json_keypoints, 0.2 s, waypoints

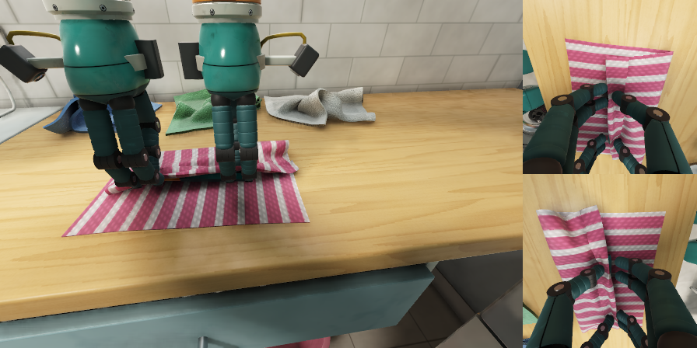R 431 -34 909, -3 0 -100, -100 8 3, 14, tips 0 -16 146, 12 15 147, -12 15 146. L 435 73 911, -3 0 -100, 100 -8 -3, 5, tips 0 11 145, 12 -11 146, -12 -10 146. Base. Head -11 35. Camera 195 -17 1058, 80 -16 -57, -19 -98 0
{"right": {"points": [434.9, -34.2, 1028.9, 448.3, -35.3, 908.4, 414.1, -32.5, 909.5], "thumb": [0.0, -16.3, 145.7], "index": [11.5, 15.1, 146.9], "middle": [-11.5, 15.0, 146.4]}, "left": {"points": [437.9, 73.2, 1031.3, 447.1, 72.2, 911.0, 422.3, 74.2, 911.7], "thumb": [0.0, 11.4, 144.7], "index": [11.5, -11.5, 146.2], "middle": [-11.5, -9.7, 146.2]}, "base": [0.0, 0.0, 0.000], "head": [-0.193, 0.609]}

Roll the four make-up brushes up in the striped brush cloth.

{"right": {"points": [433.2, -34.3, 1029.0, 446.4, -35.3, 908.5, 412.6, -32.4, 909.6], "thumb": [0.0, -16.4, 145.9], "index": [11.5, 15.4, 147.0], "middle": [-11.5, 14.7, 147.2]}, "left": {"points": [435.9, 73.0, 1031.2, 445.4, 71.9, 910.9, 420.2, 73.9, 911.6], "thumb": [0.0, 12.0, 144.9], "index": [11.5, -11.6, 146.1], "middle": [-11.5, -9.6, 146.2]}, "base": [-0.1, -0.2, 0.000]}
